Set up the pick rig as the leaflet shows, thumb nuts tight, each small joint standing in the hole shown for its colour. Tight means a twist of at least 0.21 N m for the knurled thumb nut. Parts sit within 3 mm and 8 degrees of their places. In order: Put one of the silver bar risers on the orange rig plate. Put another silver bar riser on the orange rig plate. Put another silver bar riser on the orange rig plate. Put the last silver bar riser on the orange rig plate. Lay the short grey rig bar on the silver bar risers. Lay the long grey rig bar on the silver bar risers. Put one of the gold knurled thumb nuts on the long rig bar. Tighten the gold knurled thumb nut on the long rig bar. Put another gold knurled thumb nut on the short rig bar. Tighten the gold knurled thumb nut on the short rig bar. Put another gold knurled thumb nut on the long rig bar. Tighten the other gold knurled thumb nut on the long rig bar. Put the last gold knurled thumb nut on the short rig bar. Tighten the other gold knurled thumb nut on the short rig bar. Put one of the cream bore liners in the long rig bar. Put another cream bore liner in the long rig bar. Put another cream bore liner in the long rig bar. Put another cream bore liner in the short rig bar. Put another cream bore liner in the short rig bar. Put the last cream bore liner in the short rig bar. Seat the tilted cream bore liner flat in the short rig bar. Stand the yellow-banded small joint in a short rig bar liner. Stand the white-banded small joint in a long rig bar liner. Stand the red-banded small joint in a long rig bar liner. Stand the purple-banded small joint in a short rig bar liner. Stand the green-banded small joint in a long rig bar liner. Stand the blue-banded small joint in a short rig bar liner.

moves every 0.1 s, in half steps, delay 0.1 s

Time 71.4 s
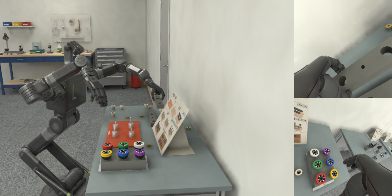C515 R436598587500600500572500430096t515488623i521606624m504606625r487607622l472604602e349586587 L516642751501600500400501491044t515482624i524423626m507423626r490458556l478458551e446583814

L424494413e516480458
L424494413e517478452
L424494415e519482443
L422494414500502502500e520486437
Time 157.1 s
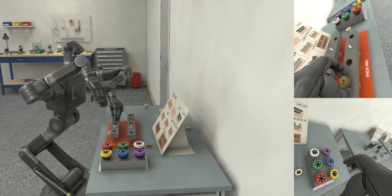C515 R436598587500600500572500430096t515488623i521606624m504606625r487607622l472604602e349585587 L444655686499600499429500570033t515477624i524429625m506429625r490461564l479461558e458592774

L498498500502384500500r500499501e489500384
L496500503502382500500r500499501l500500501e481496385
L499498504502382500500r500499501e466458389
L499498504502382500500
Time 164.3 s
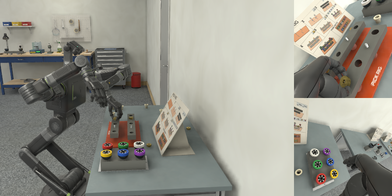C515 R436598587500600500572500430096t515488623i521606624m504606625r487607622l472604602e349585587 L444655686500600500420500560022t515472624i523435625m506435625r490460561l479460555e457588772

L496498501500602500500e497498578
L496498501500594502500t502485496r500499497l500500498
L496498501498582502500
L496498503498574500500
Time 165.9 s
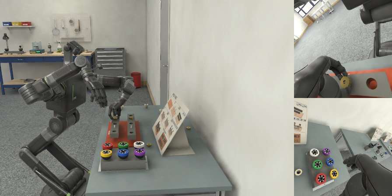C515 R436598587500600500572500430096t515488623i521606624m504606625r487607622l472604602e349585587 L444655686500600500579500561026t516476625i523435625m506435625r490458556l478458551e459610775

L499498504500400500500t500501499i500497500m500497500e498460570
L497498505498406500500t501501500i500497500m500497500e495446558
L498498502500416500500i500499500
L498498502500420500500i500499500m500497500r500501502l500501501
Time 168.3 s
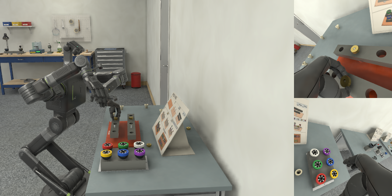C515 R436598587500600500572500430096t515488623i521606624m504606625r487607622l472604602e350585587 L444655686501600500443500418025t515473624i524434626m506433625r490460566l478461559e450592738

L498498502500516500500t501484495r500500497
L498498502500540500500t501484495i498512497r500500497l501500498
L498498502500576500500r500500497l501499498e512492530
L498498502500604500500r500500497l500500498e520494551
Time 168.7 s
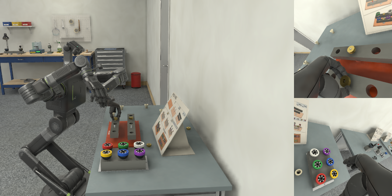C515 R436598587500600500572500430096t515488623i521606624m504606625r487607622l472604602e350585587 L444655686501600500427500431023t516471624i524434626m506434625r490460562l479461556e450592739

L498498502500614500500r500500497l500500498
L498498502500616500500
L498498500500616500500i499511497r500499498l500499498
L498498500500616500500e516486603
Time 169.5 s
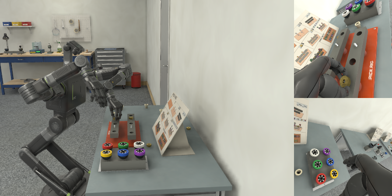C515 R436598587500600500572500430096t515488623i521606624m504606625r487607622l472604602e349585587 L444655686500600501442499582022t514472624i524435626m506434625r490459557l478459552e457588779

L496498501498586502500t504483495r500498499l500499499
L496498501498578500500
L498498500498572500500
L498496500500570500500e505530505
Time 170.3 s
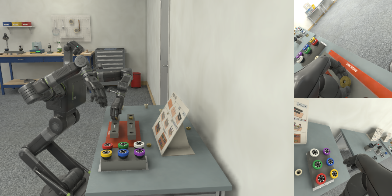C515 R436598587500600500572500430096t515488623i521606624m504606625r487607622l472604602e349585587 L444655686500600500546500589022t515473624i524436626m506435624r490457556l478458551e458603784

L496498501500600500500t503482495m500505499
L496496501500584500500
L494498501502552500500t501490498i499505499m500502500
L495498503502512500500t499499500i500501500m500500499
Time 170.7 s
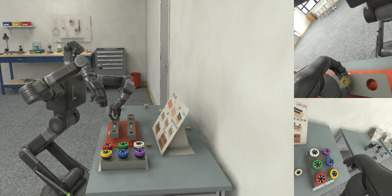C515 R436598587500600500572500430096t515488623i521606624m504606625r487607622l472604602e349586587 L444655686500600499585501553023t517473624i524436626m506436625r490457556l478458551e459610774

L496500503502470500500t499500500i500499500m500499500
L497500505502424500500t499500500i500498500m500497500
L499500504500402500500t500500499i500497500m500497500e498472572
L499496504498404500500t500501499i500497500m500496500e496450562
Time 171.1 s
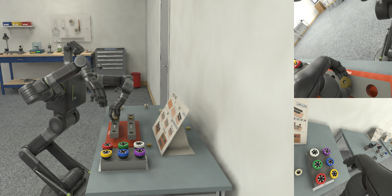C515 R436598587500600500572500430096t515488623i521606624m504606625r487607622l472604602e349586587 L444656686500600501564499577027t515476625i524435626m506434625r490457556l478458551e459610777

L496496503498412500500t500502499i500497500m500498500
L496498501500418500500
L498498502500422500500t500501500i500497499m500499500r500502504l500502503e498476509
L498498502500422500500i499498500r500501504l500501504e500500498
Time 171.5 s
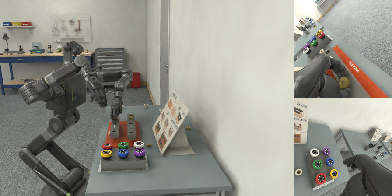C515 R436598587500600500572500430096t515488623i521606624m504606625r487607622l472604602e349586587 L444655686500600501502499600032t515478624i524431625m506431625r490458556l478458551e458599787

L499498504500418500500m500498501r500502507l500501504
L498496500498412500500l500501502
L500498500500406500500r500500504l501502504
L500498500500396500500r500500502
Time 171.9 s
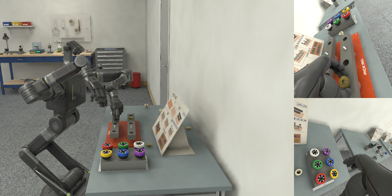C515 R436598587500600500572500430096t515488623i521606624m504606625r487607622l472604602e349585587 L444655686499600500451500587033t515478624i524429626m506429625r490460563l478460555e458600784

L500498500502386498500r500500502l501501504e501498392
L498498502502384498500
L498498502502384500500r500500502e484484381
L498498502502384500500e473446383
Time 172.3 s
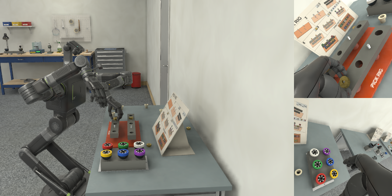C515 R436599587500600500572500430096t515488623i521606624m504606625r487607622l472604602e349585587 L444656686499600499401499517033t515478624i523429626m506429625r490459565l479461560e458600760

L498498502504382499500e461422387
L499496504502382500500
L499496504502388500500t500498501i500504500m500504500e474508432
L499498504502410502500t500496501i500506500m500505500e482518453
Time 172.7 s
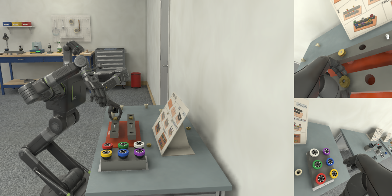C515 R435598587500600500572500430096t515488623i521606624m504606625r487607622l472604602e349585587 L444655686500600499415500447033t515478624i523430626m506429625r490459566l479461560e453591745

L498498502502438500500i500506500m500505500e486500468
L496498503500478500500t500494500i500501500m500501500
L496498503500518500500t500497499i500503499m500502499
L496498503500564502500t501491498i499506498m500505498r500500498l500499498
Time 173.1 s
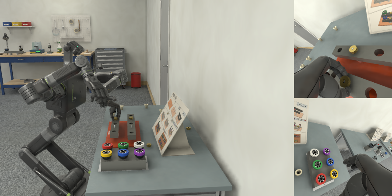C515 R436598587500600500572500430096t515488623i521606624m504606625r487607622l472604602e350585587 L444655686501600500435500424025t515473625i524433626m506433626r490459566l479461560e450593739

L498498502500598500500t501487496i499510497m500508497r500500497l501500497e517488546
L498496502500614500500t500489497i499508498m500506498l501500497
L498496502500616500500t500488497i499509498m500506498r500500497l501500497
L498496500500614500500t500487496m500507497r500500497
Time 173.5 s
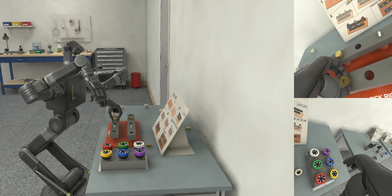C515 R436598587500600500572500430096t515488623i521606624m504606625r487607622l472604602e349585587 L444656686500600500401500489022t515472624i524434625m506434625r490459563l479461556e454589751

L498496500498616500500t501485495i498510497m500508497l500500498
L498496500498616500500r500500497l500500498e513494607
L496496503498614500500t502487497i499507498m500507498l500500498
L496496503498608500500t502485496i499508498r500500497l500499498
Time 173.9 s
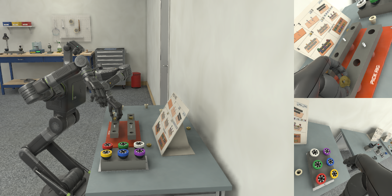C515 R436598587500600500572500430096t515488623i521606624m504606625r487607622l472604602e349585587 L444656686500600500418500557022t514472624i524435625m506435625r490460560l479461554e457588768

L496496501498602500500t502484496r500499497l500499498e497500576
L496496501500590500500m500508497
L496496501498578500500l500499499
L496496501498574500500r499499499l500499499
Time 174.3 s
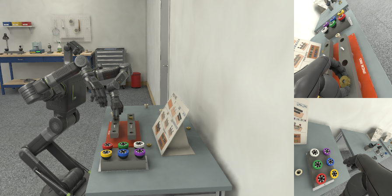C515 R436598587500600500572500430096t515488623i521606624m504606625r487607622l472604602e349586587 L444656686500600501479499598022t514472624i524436625m506435625r491459557l479460552e457588784

L498496500498570500500
L498496500500570500500e508552500
L496496501498572500500e511578492
L496496501498576502500e509596482
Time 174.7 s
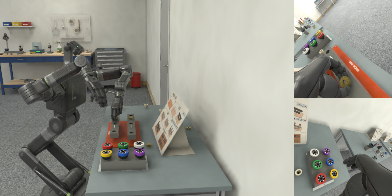C515 R436598587500600500572500430096t515488623i521606624m504606625r487607622l472604602e349586587 L444656686500600500529500596022t515473624i524436625m506435625r490458556l478459551e458597785

L496496501500590500500e506594450
L496496501500602500500
L496496501500590500500
L496496501500568500500t501483495m500505498r500499499l500499500
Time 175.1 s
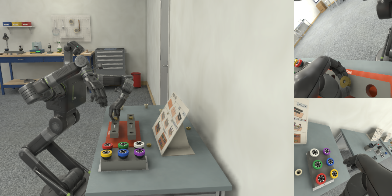C515 R436599587500600500572500430096t515488623i521606624m504606625r487607622l472604602e349586587 L444656686500600500580500560022t516473625i524436625m506436625r490458556l478459551e459611774

L496496503500536500500
hold
L496496503502502500500
hold
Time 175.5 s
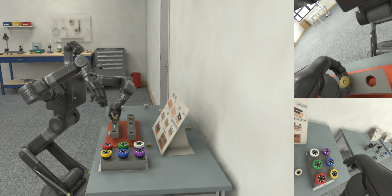C515 R436598587500600500572500430096t515488623i521606624m504606625r487607622l472604602e349586587 L444656686500600499589501546022t516473625i524436625m506436625r490457556l478458551e458612771

L496496503502498500500t499488497i499505499m500503499
L496496503502488500500t500496499i500502499m500501499
L496496503502470500500t500501500i500499500m500499500e501492524
L496498503502434500500t500501500i500498500m500499500
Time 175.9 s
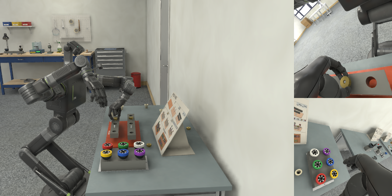C515 R436598587500600500572500430096t515488623i521606624m504606625r487607622l472604602e349586587 L444655686499600500584500555024t516475625i524436625m506435625r490457556l478458551e459611773

L496498503500406498500t501501500i500497500m500498500e498474574
L497498505500400500500t501501500i500497500m500497500e497452568
L499496504498410500500t501502499i500495500m500495500r500501502l500501501
L498498502498416500500t500502499r500501504l501502503
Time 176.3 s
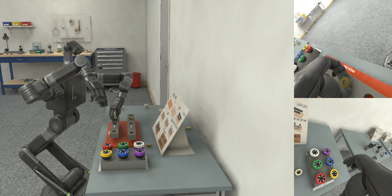C515 R436598587500600500572500430096t515488623i521606624m504606625r487607622l472604602e349585587 L444655686500600501533500594030t516477625i524432625m506432625r490458556l478458551e458603785

L498498502500420500500t499501500l501502506
L498498502500422500500t499500500r500501506l500501503e500492500
L498498502500420500500t499499500l500500502
L498500502500414500500r500499503l500500502
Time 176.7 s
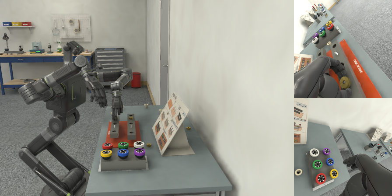C515 R436599587500600500572500430096t515488623i521606624m504606625r487607622l472604602e350586587 L444656686499600501478499598034t515478624i524429625m506430625r490459563l478460556e458600786

L500496500500408498500r500500502
L498498500500400498500r500500502
L498498500500388500500l500500502
L498498502500384500500r500501501e493502385
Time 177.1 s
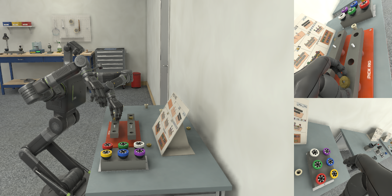C515 R436598587500600500572500430096t515488623i521606624m504606625r487607622l472604602e350586587 L444655686499600499427500568033t515478624i524429625m506430625r490459565l478460558e459600778

L500498502502382500500r500501501e486492380
L498498502502382500500l501501501e477458384
L498498502502382500500e465438387
L501496504504382499500e467464407
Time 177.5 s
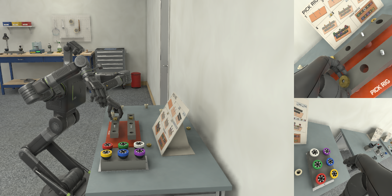C515 R436598587500600500572500430096t515488623i521606624m504606625r487607622l472604602e349585587 L444656686500600498402499481033t515478624i524429625m506430625r490460566l479461560e455594751

L499496504504384499500t500499500i499502500m500501500e473504424
L497498505502402502500t500496500i499505500m500504500e479510445
L498498502502430500500i500505500e482494463
Lt500496500i500505500m500504500
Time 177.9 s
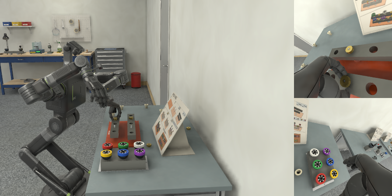C515 R436599587500600500572500430096t515488623i521606624m504606625r487607622l472604602e350585587 L444655686500600499433500426029t515475624i523432626m506432625r490460566l479461560e451594741

L496498503500506500500t500496500i500505500m500499500
L496498503500552502500i500501500m500499500
L498498502500590502500t500492498i499506498m500505498r500500499l500500499e516492540
L498498502500610500500t501482495i498511497m500510497r500500497l500500497
